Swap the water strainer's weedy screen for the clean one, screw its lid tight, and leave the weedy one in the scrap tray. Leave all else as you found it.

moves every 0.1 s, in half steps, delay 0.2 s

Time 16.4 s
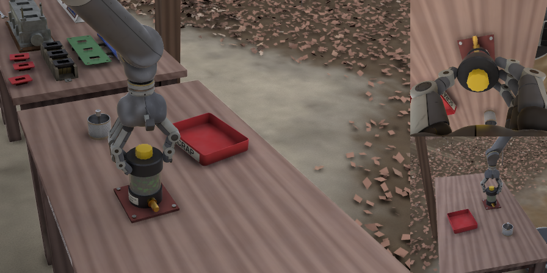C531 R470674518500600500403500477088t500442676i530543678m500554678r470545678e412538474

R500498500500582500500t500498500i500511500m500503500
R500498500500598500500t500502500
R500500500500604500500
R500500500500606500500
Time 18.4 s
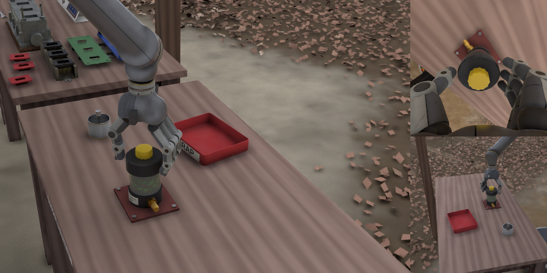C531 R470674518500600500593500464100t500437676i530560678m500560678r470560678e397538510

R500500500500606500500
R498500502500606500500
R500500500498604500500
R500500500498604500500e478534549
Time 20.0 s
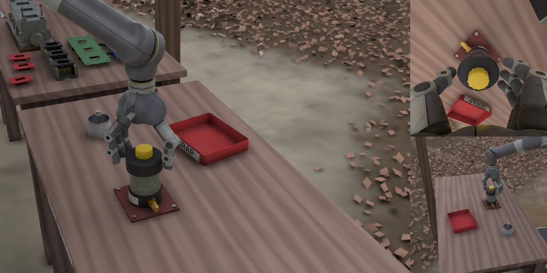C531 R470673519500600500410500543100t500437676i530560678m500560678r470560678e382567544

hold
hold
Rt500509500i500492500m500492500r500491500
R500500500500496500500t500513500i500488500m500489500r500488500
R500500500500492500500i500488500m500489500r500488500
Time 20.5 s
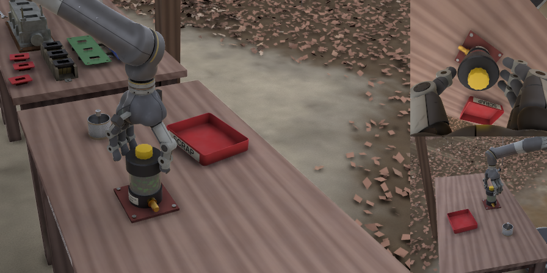C531 R470673518500600500417500556100t500437676i530560678m500560678r470560678e381569545

R500500500500486500500t500496500i500488500m500495500r500488500
R500500500500464500500t500501500i500499500m500497500r500499500
R500500500500440500500t500514499i500496499m500491499r500495499
R500498498500418500500t500528496i500491498m500485498r500491498
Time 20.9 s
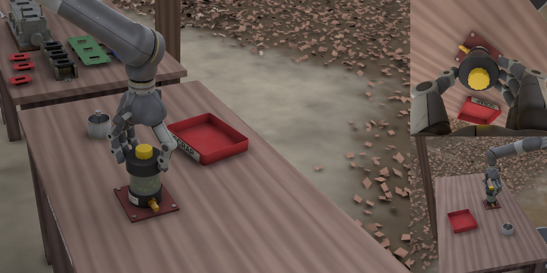C531 R470673518500600500414500551087t500444676i530547678m500554678r470547678e382568545

R500500500500400500500t500530495i500488498m500483498r500488498e510460475
R498498500500394500500t500533494i500483498m500477498r500484498
R498498500500394500500t500533494m500476498r500483498
R498498500500394500500r500484498
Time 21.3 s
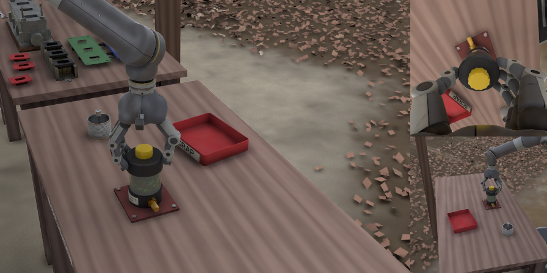C531 R470673518500600500400500492084t500447676i530545678m500553678r470544677e384561540

R498498498500392500500
R500498500502394500500
R500498500502394500500
R500498500500394500500
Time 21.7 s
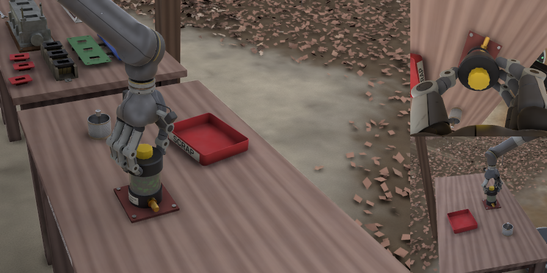C531 R470673518500600499438499421083t500446676i530544678m500553678r470543678e387551532

R500498500500394500500
R500498500502394500500
R500498500502394500500
R500498500502392500500
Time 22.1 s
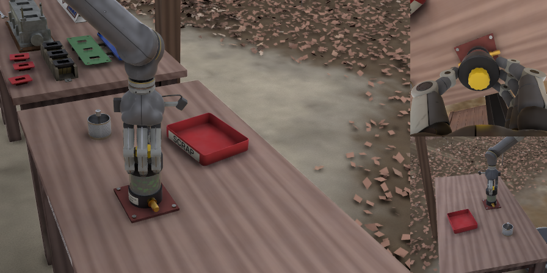C531 R470673518500600499516499401083t500447676i530544678m500553678r470543678e391544523

R500498500502394500500
R500498500502394502500e517486463
R500498500500394502500
R500498502500394500500
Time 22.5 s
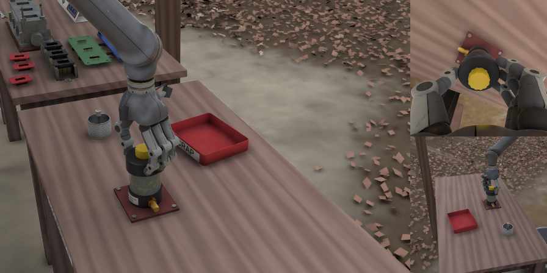C531 R470673518501600500584499445083t500446676i530544678m500553678r470543678e396538512

R500498500502394502500
R500498500502394502500
R500498502500394502500
R500498502500394502500
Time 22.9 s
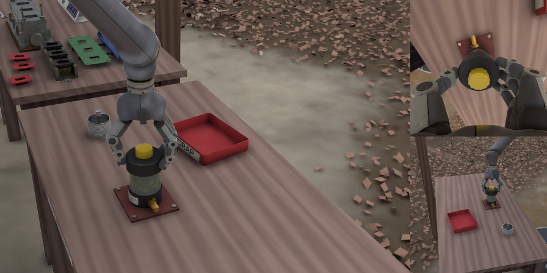C531 R470673518500600500597500525083t500446676i530544678m500553678r470543678e399536504

R500498502500394502500
R498500502500394502500
R498500502500394500500
R498498502498394500500
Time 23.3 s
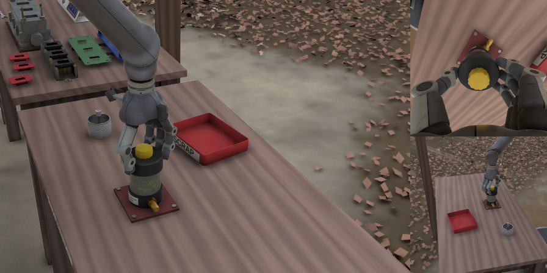C531 R470673518500600500547500588083t500446676i530544678m500553678r470543678e403534495

R498498502498392502500
R498500500498394502500
R498500500500394500500
R498500500500394500500
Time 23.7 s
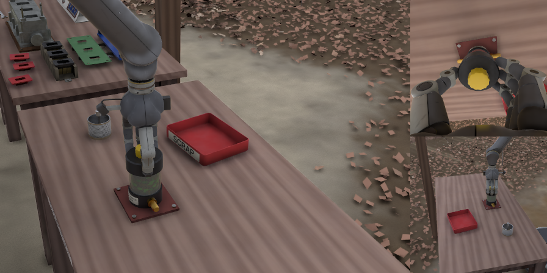C531 R470673518500600500466500594083t500446676i530544678m500552678r470543678e407535486

R498498500498394500500e510504477
R498498500498394500500
R498496500500396500500
R498494500500414498500
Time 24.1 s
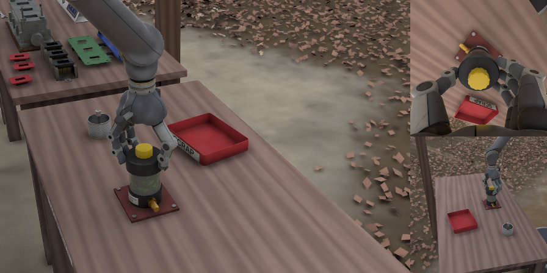C531 R470673518500600500408499539083t500446676i530544678m500552678r470543678e410536479

R498494500500438498500
R500494500500468500500e505502482
hold
R500494500500500498500
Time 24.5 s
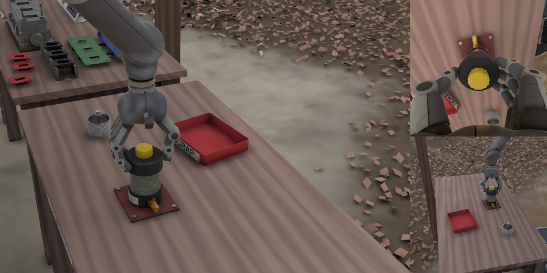C531 R470673518500600500403500475083t500446676i530544678m500552678r470543678e412537473

hold
Rt500526496i500488498m500482498r500489498
Rt500509500i500496500m500494500r500496500
R498494500500504498500t500499500i500501500m500501500r500501500
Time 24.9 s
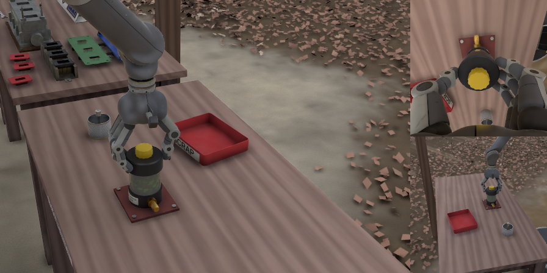C531 R470673518500600500404499470083t500446676i530544678m500553678r470543678e413538472

Rt500498500i500502500m500502500r500502500
Rt500497500i500503500m500503500r500503500
R500496500500506500500t500497500i500504500m500504500r500504500
R500498500500514500500t500491500i500515500m500509500r500515500
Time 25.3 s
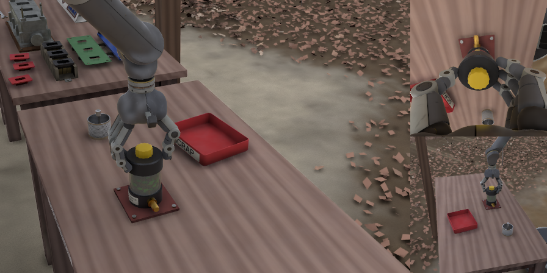C531 R470672518500600500404500472087t500444676i530545678m500554679r470545678e412537472

R500500498500534500500t500493500i500513500m500506500
R498502498500556500500t500497500m500501500r500510500
R498502500500576500500
R500500500500592500500t500501500
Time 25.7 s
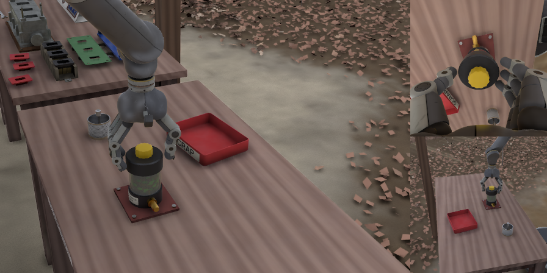C531 R470672518500600500401500486101t500437676i530557679m500562679r470556678e412537473

R500500500500598500500
R500500500500600500500
R500500500500600500500
R500500500500600500500
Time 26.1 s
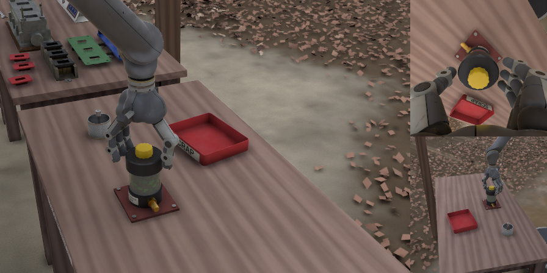C531 R470672518500600500413500550099t500438676i530560678m500560679r470560678e410535479

R500500500500600500500
R500500500500600500500
R500500500500600500500
R500500498500598500500
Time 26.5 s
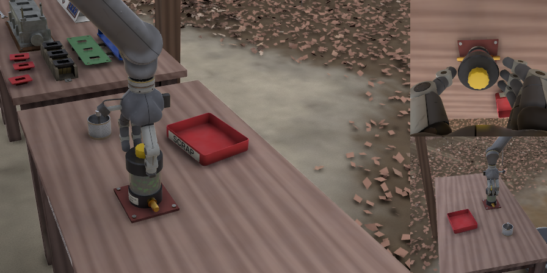C531 R470672518500600500474500597099t500438676i530560678m500560679r470560678e407534486

R500500498500598500500
R500500500500600500500
R500500500498600500500
R500500500498598500500e481506543
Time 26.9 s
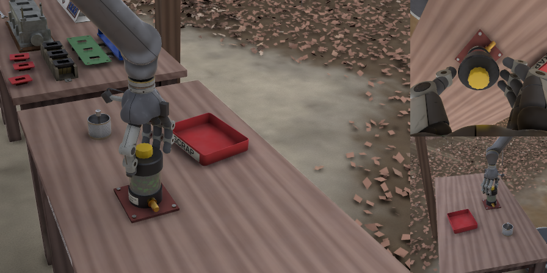C531 R470672518500600500549500587099t500438676i530560678m500560679r470560678e404534493

R498502500500598500500
R498502500500600500500
R500500500500600500500
R502500500500598500500
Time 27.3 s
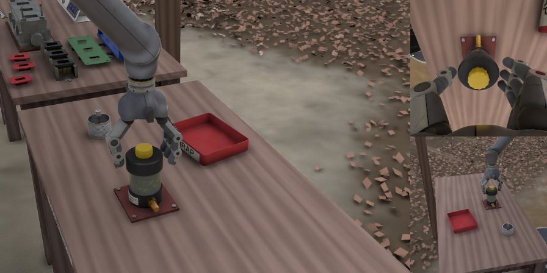C531 R470672518500600500596500528099t500438676i530560678m500560679r470560678e400535502

R500500500500598500500
R500500500500600500500
R498500500500600500500
R500500500498598500500
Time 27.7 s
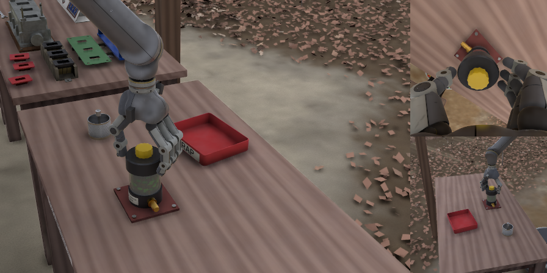C531 R470673518500600500588500453099t500438676i530560678m500560679r470560678e397537510

R500502500498598500500
R500500500500596498500e479524545
R500500498500580498500
R500500500500558500500
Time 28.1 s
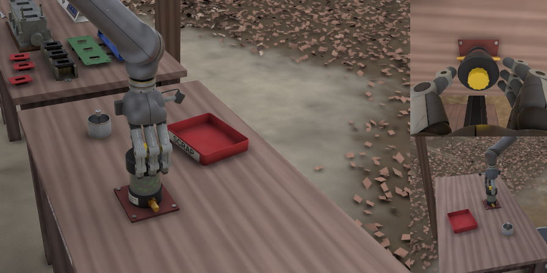C531 R470673518499600500530500404099t500438676i530560678m500560679r470560678e393541518

R500500500500530500500
hold
hold
hold
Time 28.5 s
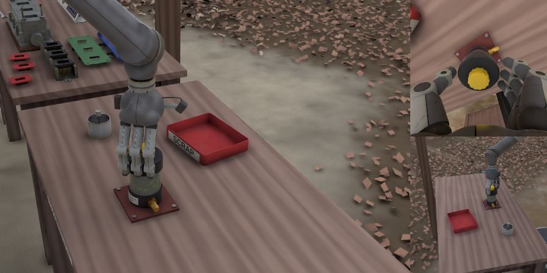C531 R470673518500600500484500401099t500438676i530560678m500560679r470560678e390545524

Rt500504500i500497500m500497500r500496500
R500500500500496500500t500512500i500489500m500489500r500488500
R500500500500492500500i500489500
R500500500500486500500t500509500i500489500m500489500r500488500
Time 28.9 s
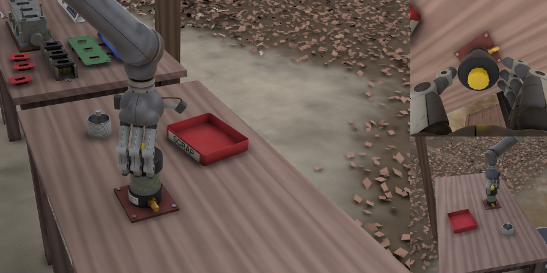C531 R470673518500600500485500401096t500439676i530559678m500558679r470558678e390545524

R500500498500468500500t500494500i500489500m500501500r500490500
R500500498500446500500t500506499i500497499m500495499r500497499
R500500500500424500500t500520498i500493499m500488499r500494499
R500500502500408500500t500532495i500490498m500484498r500490498
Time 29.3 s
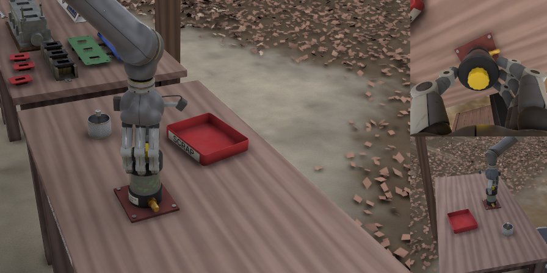C531 R470673518500600500504500400088t500443676i530545678m500553679r470544678e391544523

R500498500500404500500m500483498
R500498498500404500500t500533493i500483497m500476497r500483497
R502498498500404500500t500533494
R502498498500404500500
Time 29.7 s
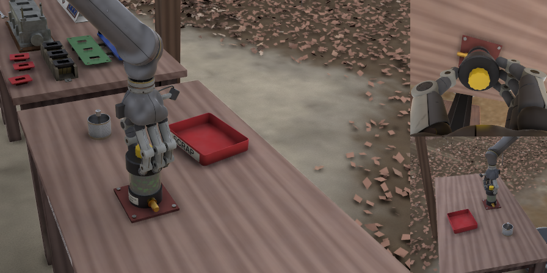C531 R470673518500600500567500426083t500447676i530544678m500553678r470544678e394539515

R502498498500402500500
R502498498500402500500
R502498498500404500500
R502498500500404500500
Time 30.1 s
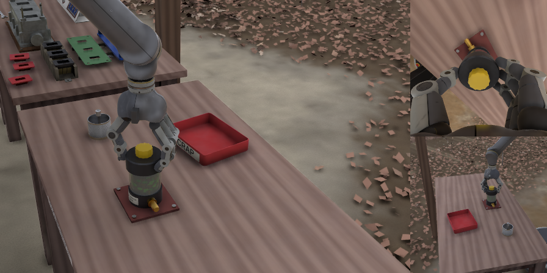C531 R470673518500600500600500493083t500447676i530543678m500553678r470544678e398536506

R502498500500404500500
R500498500500404500500
R500498500500404500500
R502496500500406502500
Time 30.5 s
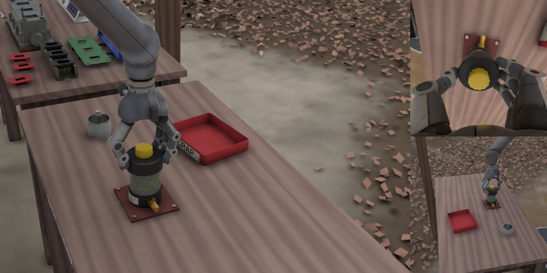C531 R470673518500600500578500563083t500447676i530544678m500553678r470544678e401535498

R500494500500422502500
R500494500500444500500
R500494500500470500500
hold
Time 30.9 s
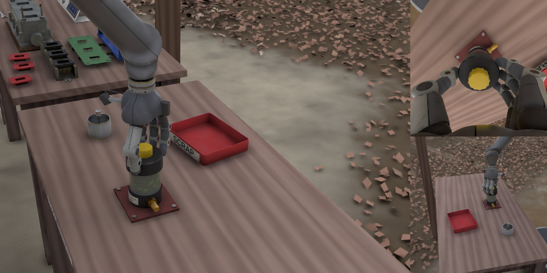C531 R470673518500600500524500597083t500447676i530544678m500553678r470544678e405534491

hold
R500492500500480500500
R500494500500454500500
R500494500500430500500
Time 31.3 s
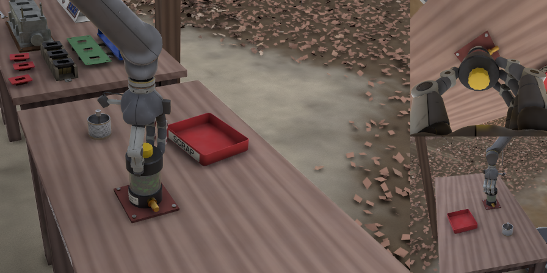C531 R470672518500600500514500599083t500447676i530544678m500553678r470544678e405534489

R500492500500412500500e508498477
R500494500500406500500
R500494500500404500500
R500494500500404500500
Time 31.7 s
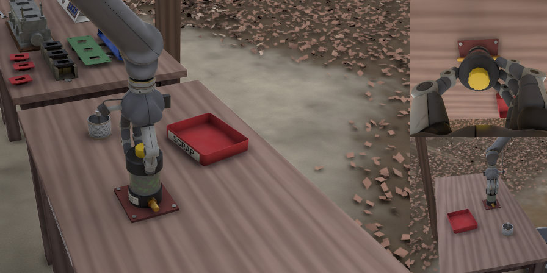C531 R470672518500600500457500590083t500447676i530543678m500553678r470544678e407534485

R500494500500404500500
R498494500500404500500
R498494500500408500500
R500494500500424500500
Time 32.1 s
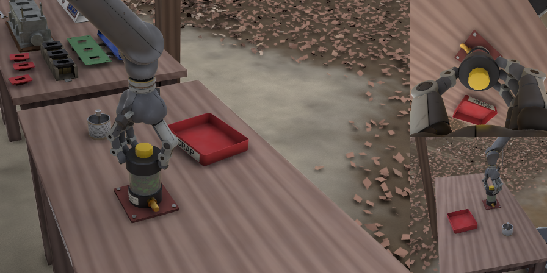C531 R470672518500600500407500537083t500447676i530544678m500553678r470544678e410536478

R498494500500444500500
R498492498500472500500
R500494498500492500500
hold
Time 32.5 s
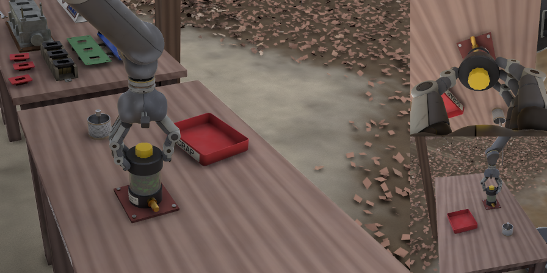C531 R470672518500600500401500486083t500447676i530543678m500553678r470544678e412537473

hold
R500494498500502500500t500517498i500492499m500488499r500492499
R498494498500504500500t500499500i500499500m500499500r500499500
Rt500499500i500501500m500501500r500501500
R500494500500502500500t500498500i500503500m500503500r500503500
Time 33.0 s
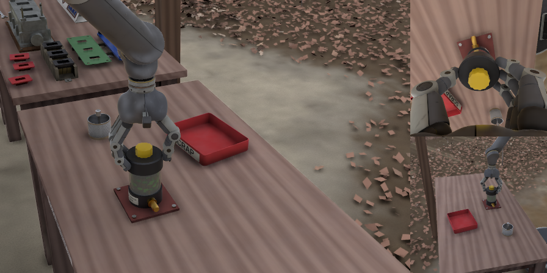C531 R470672518500600500401500485083t500447676i530544678m500553678r470544678e412537472

R500494500500506500500t500498500i500504500m500504500r500504500
R500496500500514500500t500493500i500513500m500508500r500512500
R498500500500534500500t500492500i500514500m500508500r500515500
R498502500500558500500t500496500i500510500m500503500r500510500
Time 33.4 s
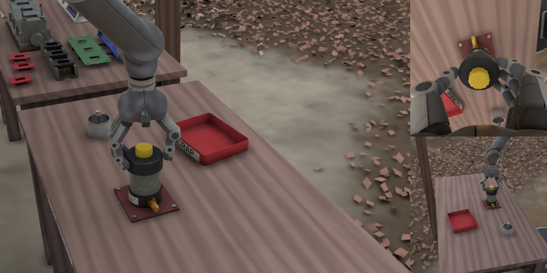C531 R470671518500600500401500489089t500444676i530547678m500556678r470547678e412537473

R498502500500580500500m500498500
R500502500500596500500
R500500500500602500500
R500500500500604500500
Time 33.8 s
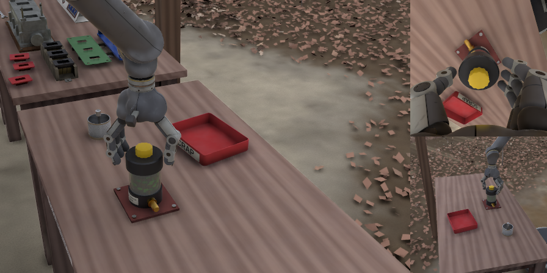C531 R470672518500600500405500531100t500438676i530559678m500562678r470560678e410536476

R500500500500604500500e485494539
R500500500500604500500
R500500500500602500500
R500500500500602500500
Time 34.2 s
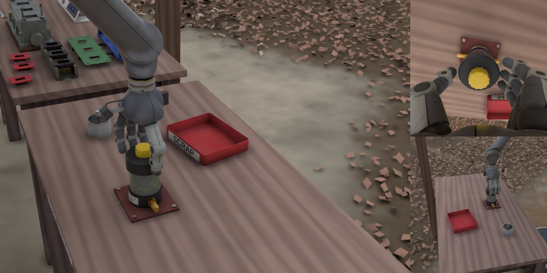C531 R470672518500600500456500590098t500438676i530559678m500560678r470560678e407534484

R500500500500604500500
R500500500500604500500
R498502500500602500500
R498502500500602500500
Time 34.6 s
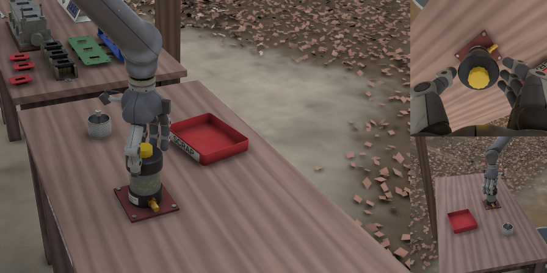C531 R470672518500600500535500594098t500438676i530559678m500560678r470560678e404534491

R500500500500604500500
R500500500500604500500
R500500500500602500500
R500500500500600500500e481512545
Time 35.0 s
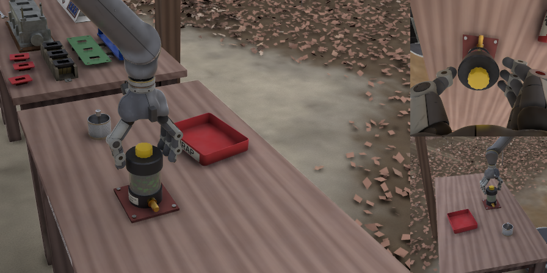C531 R470672518500600500592500540098t500438676i530559678m500560678r470560678e401535499

R500500500500582500500
R500500502498560500500
R500500498498532500500
R500500500500508500500
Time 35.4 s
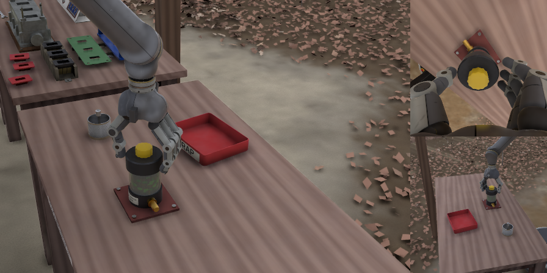C531 R470672518500600500595500468098t500438676i530559678m500560678r470560678e397537508

hold
R500500500
Rt500505500i500496500m500497500r500496500
R500500500500498500500t500513500i500488500m500489500r500488500
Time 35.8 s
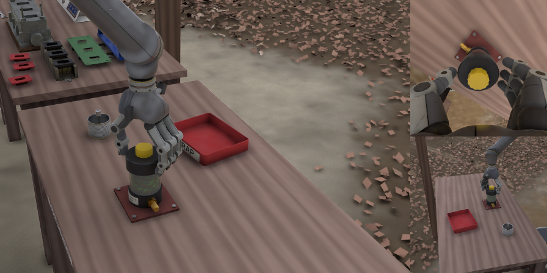C531 R470672518500600500589500455098t500438676i530559678m500560678r470560678e397537510

R500500498500496500500i500488500m500489500r500488500
R500500498500492500500t500502500i500488500m500489500r500488500
R500500498500486500500t500496500i500501500m500500499r500501500
R500500498500470500500t500509500i500497500m500494500r500497500
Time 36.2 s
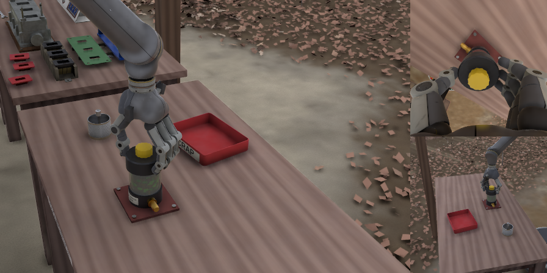C531 R470672518500600500590500457086t500445676i530549678m500554678r470549678e397537510

R500500500500450500500t500523498i500492499m500489499r500492499
R500498500500428500500t500532495i500486498m500483499r500486498
R502498498500414500500m500482498
R502498498500410500500t500533493i500484497m500476497r500484497
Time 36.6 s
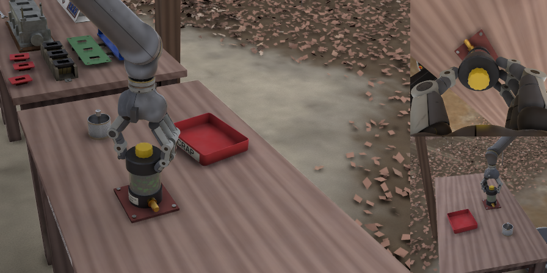C531 R470672518500600500599500485084t500446676i530545678m500553678r470545678e398536507

R502498500500408500500
R502498500500408500500
R502498500502410500500i500485498r500484498
R502498500500410500500
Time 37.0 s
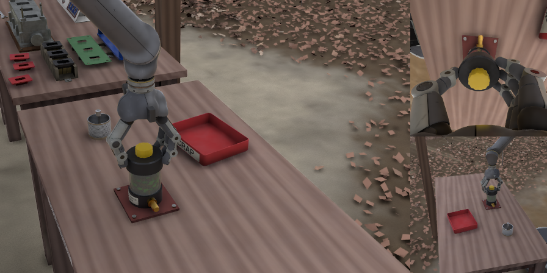C531 R470672518500600499585500553083t500447676i530544678m500553678r470544678e401535500

R502496500500412500500
R502494500500428500500
R502494500500448500500
R500498500500472502500
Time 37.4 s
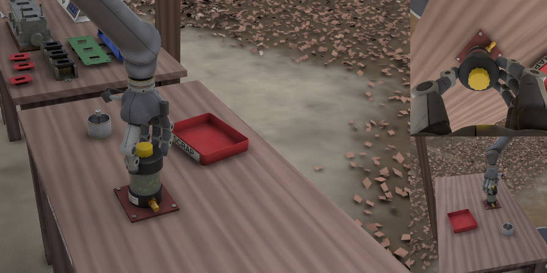C531 R470672518500600500533500594083t500447676i530544678m500553678r470544678e404534492

hold
R500500500500500500500
hold
R498496500
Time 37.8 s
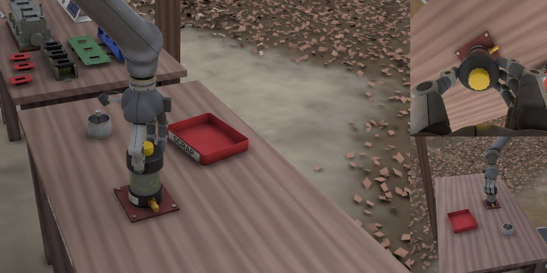C531 R470671518500600500515500599083t500447676i530544678m500553678r470544678e405534489

R498478500
R498460506500502500500
R486458531500512500500
R473468560500522500500
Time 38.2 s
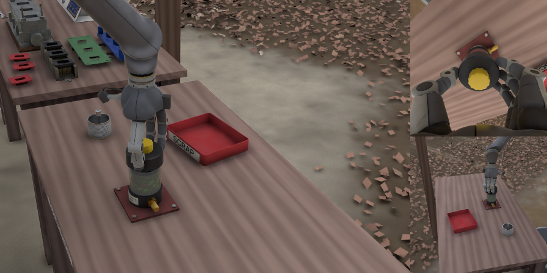C531 R470668518500600500515500599083t500447676i530544678m500553678r470544678e404533489

R466484584500528500500
R461498593500532500500
R459504597500534500500
R459508595500536500500
